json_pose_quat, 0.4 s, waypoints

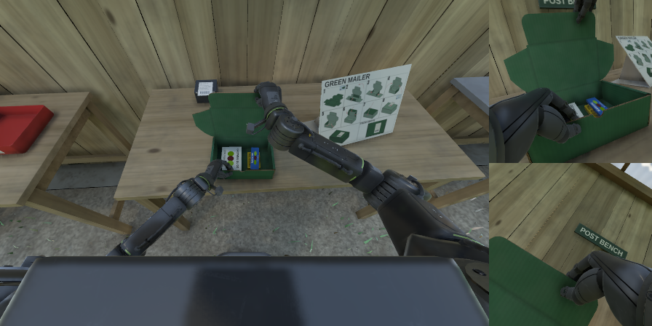R 598 -42 1119, 73 26 -63, 65 0 76, 2, tips 13 30 105, 18 46 106, 3 43 104, -11 41 103, -23 46 92. L 449 56 894, 28 -57 -77, -95 -4 -31, 0, tips 13 -30 104, 19 -42 104, 4 -41 103, -8 -34 52, -17 -34 47. Base. Head 0 58. Camera 120 0 1474, 53 0 -85, 0 -100 0
{"right": {"position": [0.598, -0.042, 1.119], "rotation": [0.208, 0.597, 0.676, 0.379], "gripper": 0.002, "thumb": [0.013, 0.030, 0.105], "index": [0.018, 0.046, 0.106], "middle": [0.003, 0.043, 0.104], "ring": [-0.011, 0.041, 0.103], "little": [-0.023, 0.046, 0.092]}, "left": {"position": [0.449, 0.056, 0.894], "rotation": [0.102, 0.645, -0.685, 0.323], "gripper": 0.000, "thumb": [0.013, -0.030, 0.104], "index": [0.019, -0.042, 0.104], "middle": [0.004, -0.041, 0.103], "ring": [-0.008, -0.034, 0.052], "little": [-0.017, -0.034, 0.047]}, "base": [0.000, 0.000, 0.000], "head": [0.000, 1.011]}

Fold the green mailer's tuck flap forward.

{"right": {"position": [0.576, -0.041, 1.076], "rotation": [0.360, 0.494, 0.607, 0.508], "gripper": 0.000, "thumb": [0.014, 0.051, 0.096], "index": [0.017, 0.036, 0.102], "middle": [0.003, 0.042, 0.103], "ring": [-0.010, 0.038, 0.102], "little": [-0.022, 0.045, 0.091]}, "left": {"position": [0.449, 0.055, 0.888], "rotation": [0.107, 0.648, -0.678, 0.330], "thumb": [0.015, -0.047, 0.098], "index": [0.017, -0.036, 0.101], "middle": [0.004, -0.038, 0.101], "ring": [-0.008, -0.035, 0.050], "little": [-0.018, -0.034, 0.045]}, "head": [-0.002, 1.010]}
